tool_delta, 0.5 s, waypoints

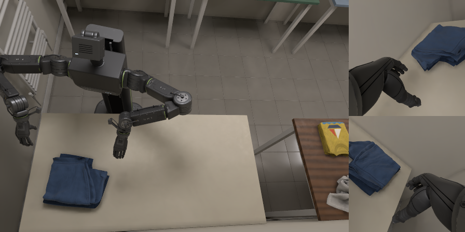R -579 1230 395, 6 100 -1, -3 0 -100, 74, tips 12 -4 105, 17 82 106, 4 82 105, -11 83 102, -23 81 89. L -146 1243 349, -6 100 1, 20 0 98, 71, tips 12 3 104, 17 -81 105, 3 -81 105, -11 -82 102, -23 -82 89. Base. Camera 1445, 11 91 41, 99 -12 0

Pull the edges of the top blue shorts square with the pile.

R487487484500500500507t500494499i500506499m500508500r500507500l499508496 L461519471500500500509t501508499i500493499m500492500r500493500l500494497 B500500500
